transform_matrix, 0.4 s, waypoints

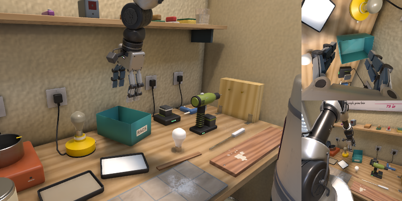R 644 152 220, 34 -1 -94, 94 6 34, 90. Camera 2 511 404, 77 -57 -29, -59 -81 0
matrix: -0.053 0.939 0.340 0.644 0.998 0.059 -0.007 0.152 -0.027 0.339 -0.940 0.220; gripper: 0.090

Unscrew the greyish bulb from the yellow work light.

matrix: 0.357 0.823 0.442 0.689 0.918 -0.396 -0.004 0.278 0.172 0.407 -0.897 0.199
